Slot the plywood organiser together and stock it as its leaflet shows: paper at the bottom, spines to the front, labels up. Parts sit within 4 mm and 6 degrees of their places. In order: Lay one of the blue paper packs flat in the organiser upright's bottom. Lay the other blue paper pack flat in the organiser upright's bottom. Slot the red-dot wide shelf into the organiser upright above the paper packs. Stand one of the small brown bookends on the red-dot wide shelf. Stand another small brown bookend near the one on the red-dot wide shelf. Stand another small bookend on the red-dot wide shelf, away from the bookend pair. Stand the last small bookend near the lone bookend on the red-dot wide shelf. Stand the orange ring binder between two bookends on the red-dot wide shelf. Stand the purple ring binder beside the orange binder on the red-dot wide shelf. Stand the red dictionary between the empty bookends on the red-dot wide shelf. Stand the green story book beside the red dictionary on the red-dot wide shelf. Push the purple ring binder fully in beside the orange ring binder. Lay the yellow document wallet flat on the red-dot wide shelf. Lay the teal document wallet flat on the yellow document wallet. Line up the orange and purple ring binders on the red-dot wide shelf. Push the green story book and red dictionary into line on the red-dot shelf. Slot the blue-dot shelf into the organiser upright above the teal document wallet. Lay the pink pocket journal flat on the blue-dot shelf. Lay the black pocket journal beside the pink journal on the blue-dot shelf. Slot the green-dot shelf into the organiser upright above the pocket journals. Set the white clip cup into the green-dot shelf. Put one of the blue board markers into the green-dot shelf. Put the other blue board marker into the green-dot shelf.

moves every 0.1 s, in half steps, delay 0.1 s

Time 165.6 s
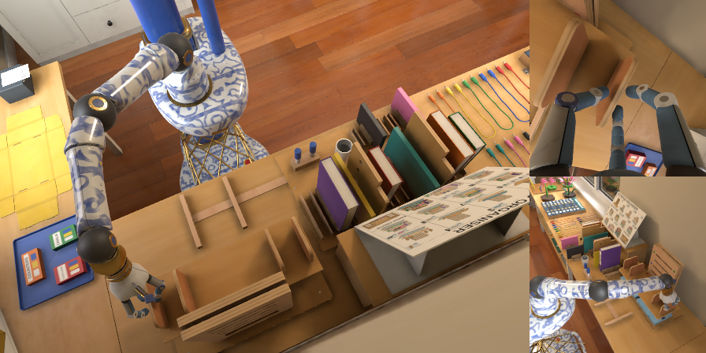C565 R405734271511593466409496460029t500477646i520511647m480511647e383671372

R532446533t500498500i502501500m498501500
R555452545500500500500t500494500i505503500m495503500
R574456555t500491500i508505500m492505500
R585464560498500499500t500488500i510506500m490506500
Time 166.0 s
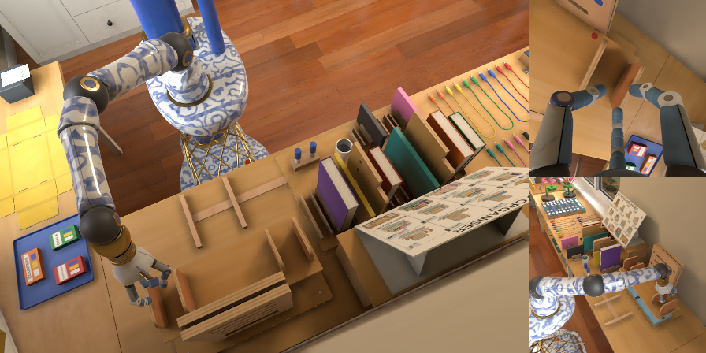C565 R411724277510593466409495460039t500472647i524514647m476513647e382661377

R588470559t500492500
R586474558
R581478554500500500500
R564486544
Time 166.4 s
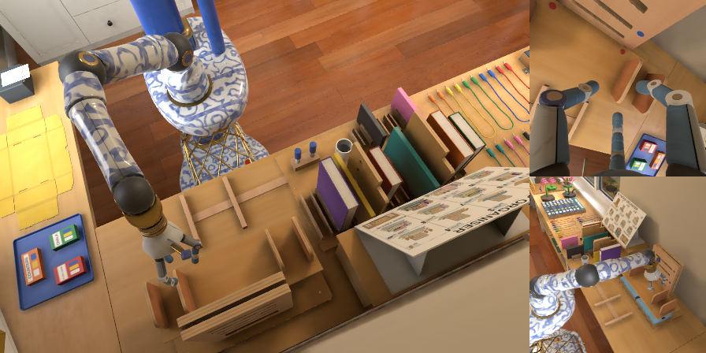C565 R431717290510593464408495460061t500461647i533519647m467519647e385649383

R545492532
R523496516
R508498506
hold
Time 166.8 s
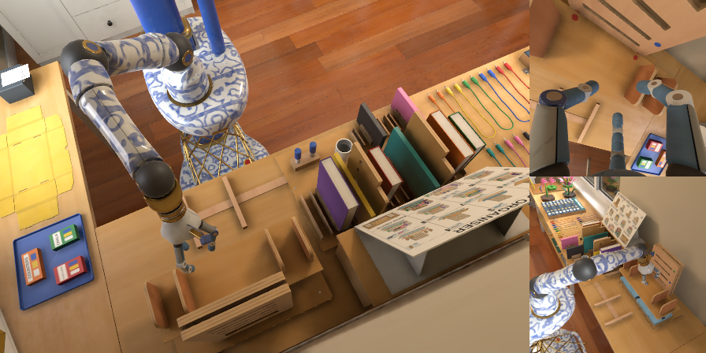C565 R439715296510593464408494461062t500461647i534520647m466519647e388644386

hold
hold
B500503500
B500511500
B500523500
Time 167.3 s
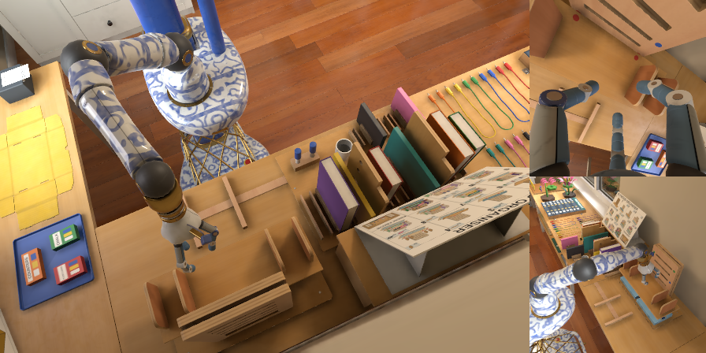C565 R439715296510593464408495460062t500461647i534520647m466519647e389644386

B499534500
B499543500
B499549500
B499552501
